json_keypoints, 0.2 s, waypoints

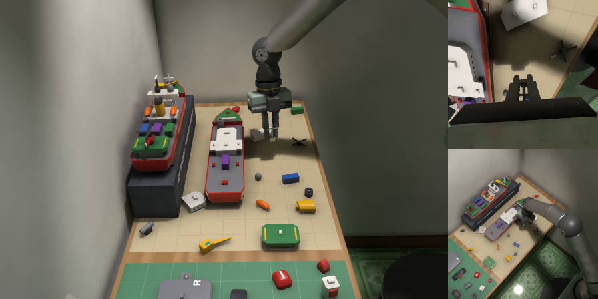R 594 -91 73, -4 17 -98, -97 -25 0, 14. Camera 660 850 649, 6 -83 -55, -100 -3 -6
{"arm": {"points": [598.8, -110.8, 191.5, 609.8, -86.5, 73.3, 577.2, -94.8, 73.4]}}

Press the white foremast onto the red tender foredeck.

{"arm": {"points": [631.1, -147.4, 203.7, 642.1, -124.0, 85.6, 613.3, -129.3, 85.5]}}
